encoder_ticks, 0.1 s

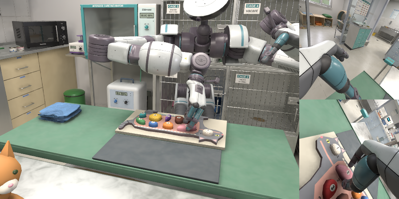R joints 132 39 -99 127 50 -95 75, 671 -90 53, 4 -34 -94, 99 11 0, 28, tips 21 24 153, 22 89 155, 8 55 80. L joints 96 61 -29 143 46 -103 121, 650 252 311, 61 -43 -66, -61 -79 -5, 119, tips 21 13 152, 30 -130 154, 6 -130 154. Torso joints 270. Camera 1588 -154 473, -94 -9 -33, -10 99 0
3544,2488,920,3488,2614,968,2901,28,21,24,153,22,89,155,8,55,80,3139,2746,1716,3671,2570,875,3426,119,21,13,152,30,-130,154,6,-130,154,270

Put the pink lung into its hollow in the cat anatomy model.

3573,2490,934,3490,2649,959,2891,42,21,13,153,21,101,155,9,54,89,3142,2745,1717,3671,2572,873,3426,119,21,13,152,30,-130,154,6,-130,154,268
